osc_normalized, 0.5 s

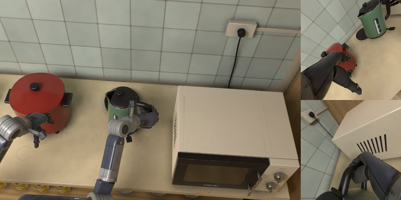R 684 -212 192, 90 -1 -44, -11 -97 -21, 0, tips 11 41 122, 20 47 124, 5 51 123, -13 68 122, -29 72 109. L 504 209 216, 0 -1 -100, -96 26 0, 96, tips 15 12 123, 21 -106 124, 4 -106 125, -13 -107 122, -28 -104 102. Camera -155 -216 1380, 60 0 -80, 6 -100 4

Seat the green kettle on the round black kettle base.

[0.640, 0.087, -0.019, 0.001, -0.003, 0.152, 1.00, 0.000, 0.000, 0.000, 0.003, 0.006, 0.003, 0.000, 0.000, 0.000, 0.000, 0.000, 0.000, 0.000, 0.000, 0.000, 0.000, 0.000, 0.000, 0.000, 0.000, 0.000, -1.00, 0.000, 0.000, 0.000, 0.000, 0.000, 0.000, 0.000, 0.000, 0.000, 0.000, 0.000, 0.000, 0.000, 0.000, 0.000]
